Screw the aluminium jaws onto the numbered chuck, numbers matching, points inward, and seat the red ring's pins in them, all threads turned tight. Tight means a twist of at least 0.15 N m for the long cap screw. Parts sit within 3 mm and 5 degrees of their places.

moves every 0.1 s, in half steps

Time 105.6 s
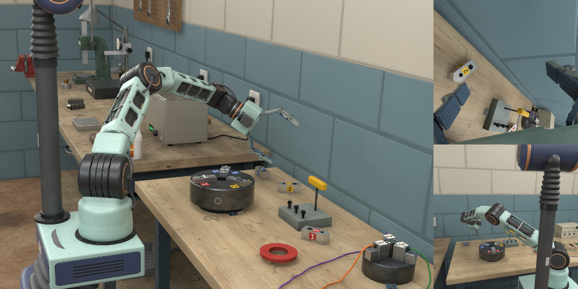C515 R558634732582554483552416485138e448575675

R461550594571520516500e541506495
R462536586570522518500e539500492
R462524580566524519500e536502492
R467512571560526518500e534504493
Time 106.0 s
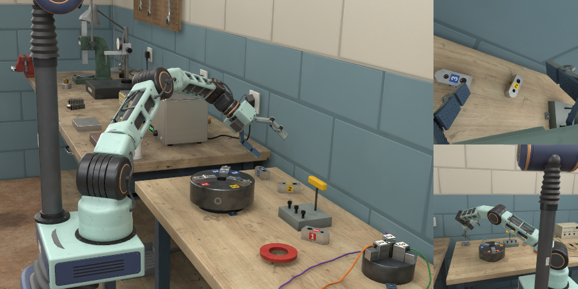C515 R549641751573569500554443438138e457577674

R471504564556526520500e533504492
R476496554551526521500e529502490
R481490544544524519500e526500490
R485488538537522517500e520502490
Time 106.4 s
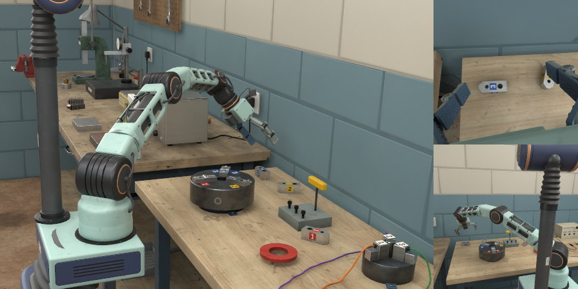C515 R544640762563576513544478413138e463578673

R490486531532518514500e517500492
R492488524525514513500e515498492
R494490517519512509500e512498495
R497494511514508506500
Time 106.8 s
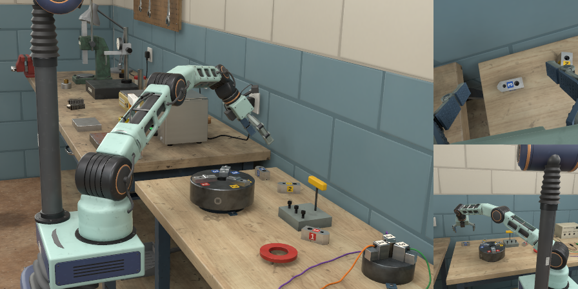C515 R542637767558579520535498406138e467579672

R500498506506504503500
hold
R499500501500500500500
hold
